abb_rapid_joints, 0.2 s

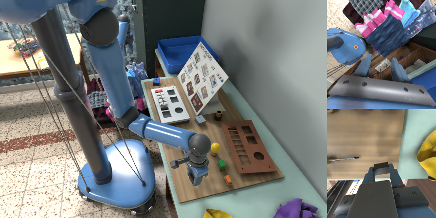R joints 46 2 101 0 -103 -55, 338 -482 870, 1 0 -100, 16 -99 1, 42. L joints 68 -3 116 0 -113 -119, 200 519 920, 0 0 -100, 77 63 0, 55. Torso joints 753. Base. Camera 111 -872 1681, 18 70 -69, 97 -24 0
T_ROB_R: MoveAbsJ [45.8,2.3,101.2,0.0,-103.0,-55.1], vmax, fine, tool0;
T_ROB_R: g_MoveTo 41.6;
T_ROB_L: MoveAbsJ [68.5,-2.9,115.8,0.0,-112.7,-119.1], vmax, fine, tool0;
T_ROB_L: g_MoveTo 54.5;
Set_torso [753.2];
Set_base [0.0,0.0,0.0];

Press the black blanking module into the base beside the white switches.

T_ROB_R: MoveAbsJ [40.8,-2.3,108.6,0.2,-106.1,-58.4], vmax, fine, tool0;
T_ROB_R: g_MoveTo 31.6;
Set_base [-0.1,0.0,0.0];
